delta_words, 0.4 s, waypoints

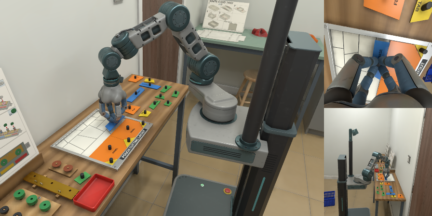R -180 591 867, 0 100 0, 54 0 -84, 6, tips 0 -12 157, 14 0 157, 0 13 157, -12 0 158. Base. Camera 634, 2 53 85, 100 -3 0

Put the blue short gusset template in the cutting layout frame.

R right 1 down 4 tipaway 0 close 6t500513492i478500486m500478487r523500486 B500500500
